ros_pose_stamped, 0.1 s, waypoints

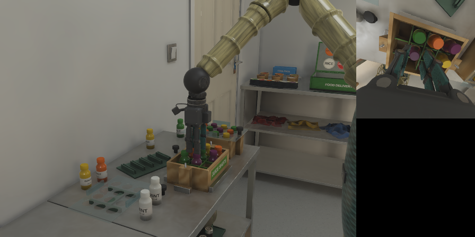R 641 -233 944, 1 0 -100, -14 -99 0, 34. Base. Camera 316 845 1399, 33 -90 -30, -94 -34 -1
pose: {position: {x: 0.6411, y: -0.2327, z: 0.9436}, orientation: {x: 0.998, y: -0.070, z: 0.003, w: 0.001}}
gripper: {position: 0.0336}
base: {forward: 0.0000, left: 0.0000, turn_left: 0.000}

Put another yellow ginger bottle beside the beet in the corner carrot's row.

pose: {position: {x: 0.6650, y: -0.2507, z: 0.9763}, orientation: {x: 0.997, y: -0.074, z: 0.001, w: -0.002}}
gripper: {position: 0.0366}
base: {forward: -0.0001, left: 0.0000, turn_left: 0.000}
